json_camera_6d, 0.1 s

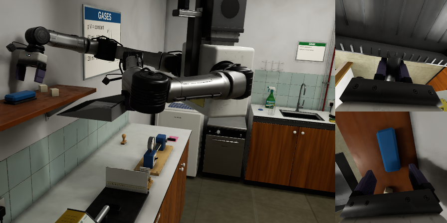R -550 -132 1205, -16 99 -7, -95 -13 29, 80. L -137 -19 1162, -5 96 26, 21 -25 95, 22. Base. Camera 846, 6 -97 -25
{"right": {"position": [-0.550, -0.132, 1.205], "rotation": [-0.276, -0.110, -0.955, -0.948, -0.132, 0.289], "gripper": 0.080}, "left": {"position": [-0.137, -0.019, 1.162], "rotation": [-0.976, -0.103, 0.192, 0.212, -0.245, 0.946], "gripper": 0.022}, "base": [0.000, 0.000, 0.000]}

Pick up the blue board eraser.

{"right": {"position": [-0.560, -0.116, 1.211], "rotation": [-0.256, -0.119, -0.959, -0.954, -0.130, 0.270], "gripper": 0.080}, "left": {"position": [-0.157, -0.029, 1.165], "rotation": [-0.978, -0.110, 0.178, 0.200, -0.247, 0.948], "gripper": 0.016}, "base": [0.000, 0.000, 0.000]}
